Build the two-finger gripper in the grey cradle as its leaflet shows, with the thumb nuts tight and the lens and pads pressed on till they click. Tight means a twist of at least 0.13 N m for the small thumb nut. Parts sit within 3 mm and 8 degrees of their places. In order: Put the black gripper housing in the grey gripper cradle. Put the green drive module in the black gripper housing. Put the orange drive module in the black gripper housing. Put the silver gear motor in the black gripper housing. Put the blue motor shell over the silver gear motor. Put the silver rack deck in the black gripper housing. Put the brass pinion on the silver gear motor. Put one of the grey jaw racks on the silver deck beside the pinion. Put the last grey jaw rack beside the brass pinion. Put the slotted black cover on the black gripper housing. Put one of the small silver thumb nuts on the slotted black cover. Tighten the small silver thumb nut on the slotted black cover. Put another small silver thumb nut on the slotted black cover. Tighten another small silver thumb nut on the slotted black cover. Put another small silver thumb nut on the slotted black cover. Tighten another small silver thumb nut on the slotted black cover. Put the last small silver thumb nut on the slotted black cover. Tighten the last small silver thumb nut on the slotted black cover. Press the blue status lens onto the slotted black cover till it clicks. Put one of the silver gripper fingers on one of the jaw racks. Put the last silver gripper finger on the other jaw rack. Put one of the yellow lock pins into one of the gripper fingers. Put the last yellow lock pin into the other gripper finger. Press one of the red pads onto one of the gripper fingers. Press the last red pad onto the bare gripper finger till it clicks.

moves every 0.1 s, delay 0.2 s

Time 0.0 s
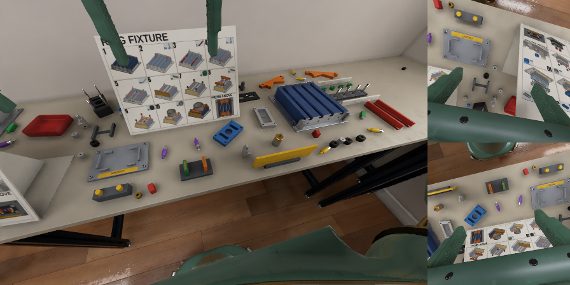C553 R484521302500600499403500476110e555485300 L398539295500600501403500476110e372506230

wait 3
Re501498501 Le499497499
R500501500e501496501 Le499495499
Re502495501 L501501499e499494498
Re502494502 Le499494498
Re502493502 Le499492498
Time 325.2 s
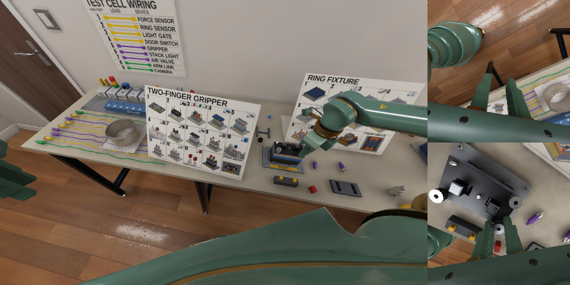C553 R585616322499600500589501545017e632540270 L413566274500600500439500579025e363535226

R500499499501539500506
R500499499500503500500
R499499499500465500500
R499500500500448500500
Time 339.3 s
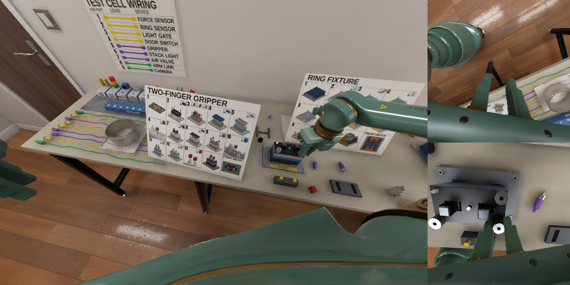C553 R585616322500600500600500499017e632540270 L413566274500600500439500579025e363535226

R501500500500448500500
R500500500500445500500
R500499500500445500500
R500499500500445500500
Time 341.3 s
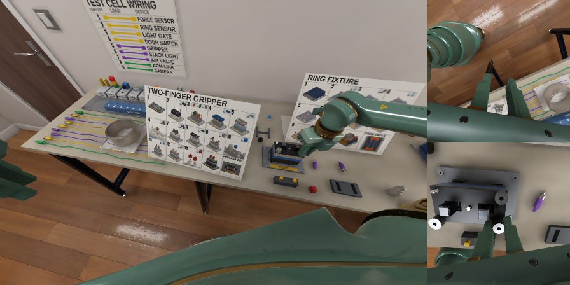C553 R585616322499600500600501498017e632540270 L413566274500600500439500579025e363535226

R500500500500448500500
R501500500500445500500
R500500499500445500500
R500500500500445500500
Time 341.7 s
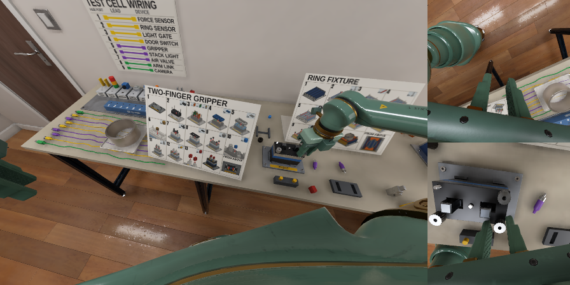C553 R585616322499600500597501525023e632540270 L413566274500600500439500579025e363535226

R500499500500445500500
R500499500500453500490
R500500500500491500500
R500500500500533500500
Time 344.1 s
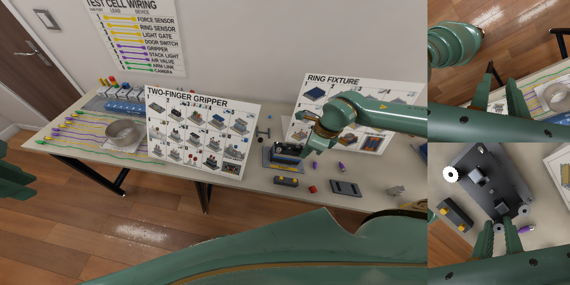C553 R585616322500600500568500573017e632540270 L413566274500600500439500579025e363535226

R500500499500555500500
R499500499500547500514
R499500499500508500506
R499499499500467500500
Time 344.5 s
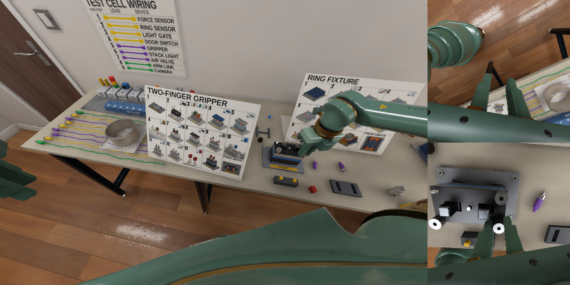C553 R586616322500600500600500499017e632540270 L413566274500600500439500579025e363535226

R500499500500449500500
R501500500500445500500
R501500500500445500500
R500499500500445500500
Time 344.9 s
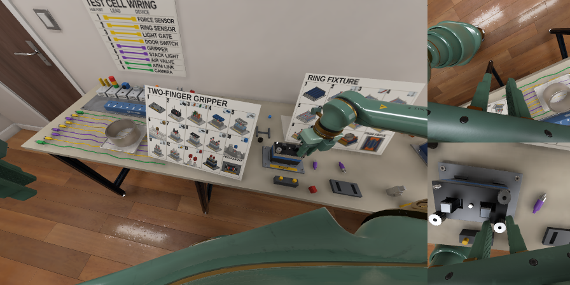C553 R585616322500600500597500525023e632540270 L413566274500600500439500579025e363535226

R500499500500445500500
R500500499500449500500
R500500499500468500500
R500500500500489500500
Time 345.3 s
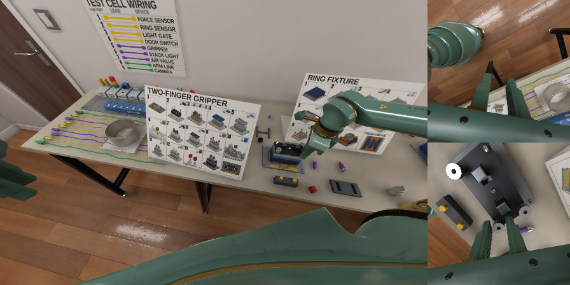C553 R585616322500600500546500589023e632540270 L413566274500600500439500579025e363535226

hold
hold
R500499499500524500489
R500499499500547500500
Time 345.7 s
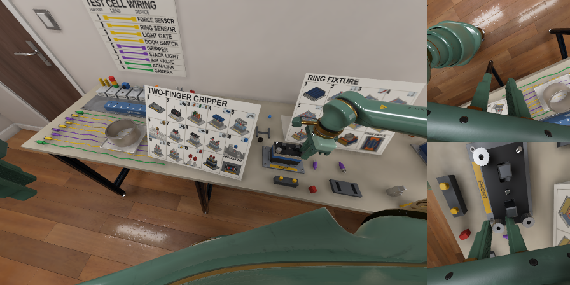C553 R585616322500600500519500598023e632540270 L413566274500600500439500579025e363535226

R500500500500554500500
R500500500500555500500
R500500500500555500500
R500500500500555500500
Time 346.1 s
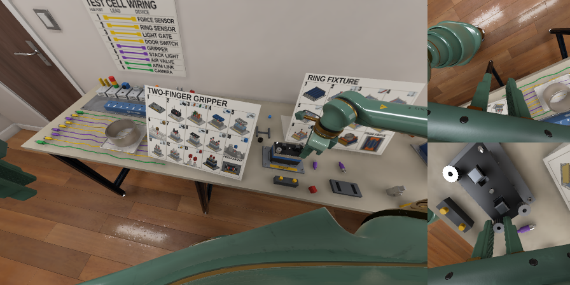C553 R585616322500600500568500573017e632540270 L413566274500600500439500579025e363535226

R500500500501555500500
R499500500501547500514
R499500499500508500506
R500499499500467500500
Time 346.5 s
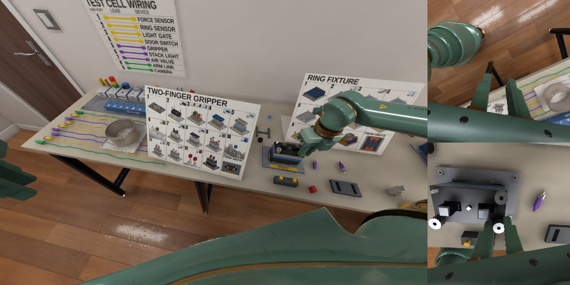C553 R586616322500600500600500498017e632540270 L413566274500600500439500579025e363535226

R501499500500449500500
R500500500500445500500
R500500500500445500500
R500500500500445500500
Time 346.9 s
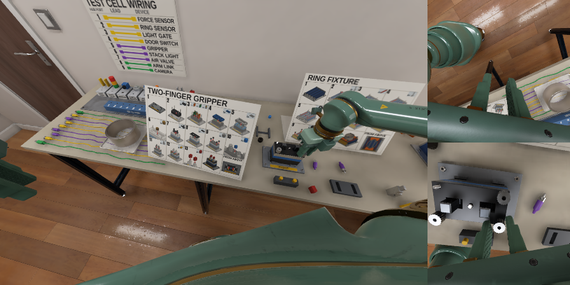C553 R586616322499600500597500525023e632540270 L413566274500600500439500579025e363535226

R500499499500445499500
R500499499500452499490
R500500500500491500500
R500500500500533501500
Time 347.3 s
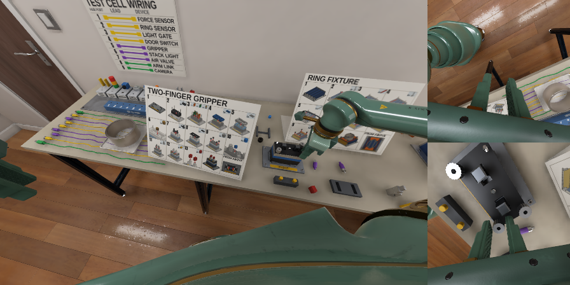C553 R585616322500600500546500589023e632540270 L413566274500600500439500579025e363535226

R500500500500552501500
R500500500500555500500
R500500500500555500495
R500500500500555500500
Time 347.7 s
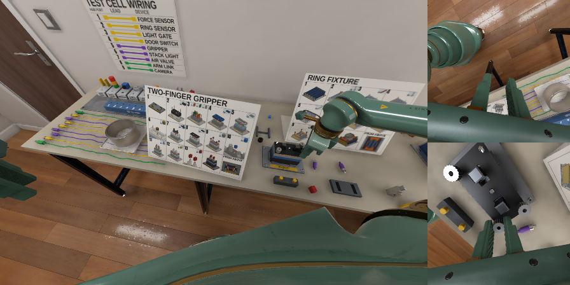C553 R585616322499600500568500574017e632540270 L413566274500600500439500579025e363535226

R500500500500556500500
R499500500500548500515
R499500500500508500506
R500500500500467500500
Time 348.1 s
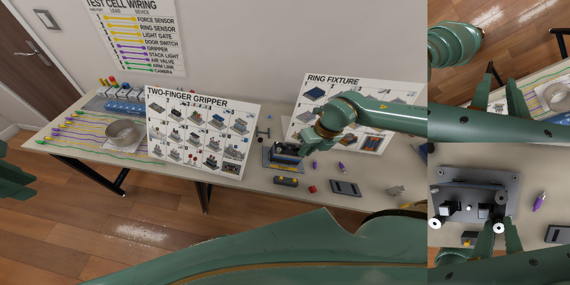C553 R586616322500600500600500498017e632540270 L413566274500600500439500579025e363535226

R500499499500449500500
R500499499500445500500
R500500500500445500500
R500500500500445500500
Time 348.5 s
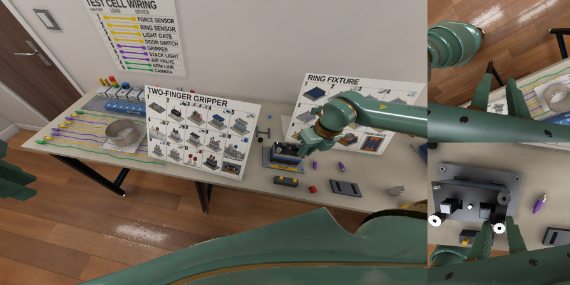C553 R585616322500600500597500525023e632540270 L413566274500600500439500579025e363535226

R500500500500445500500
R500499500500452500490
R500499500500491500500
R501499500500533500500
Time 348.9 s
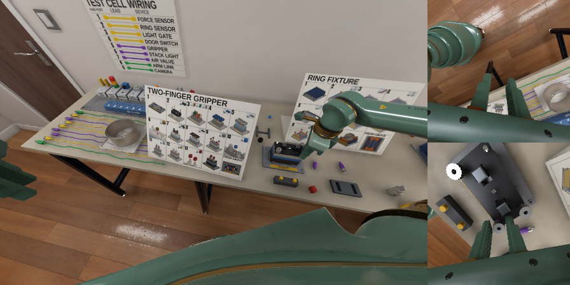C553 R585616322500600500546500589023e632540270 L413566274500600500439500579025e363535226

R500499500500552500500
R500499499500555500495
R500499499500555500500
R500499499500555500500
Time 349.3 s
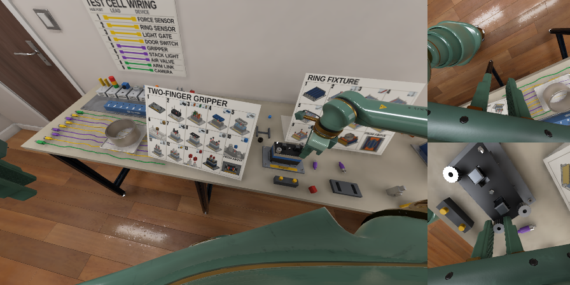C553 R585616322500600500568500573017e632540270 L413566274500600500439500579025e363535226

R500499499500555500500
R500499499500547500514
R499499499500509500506
R500499499500468500500
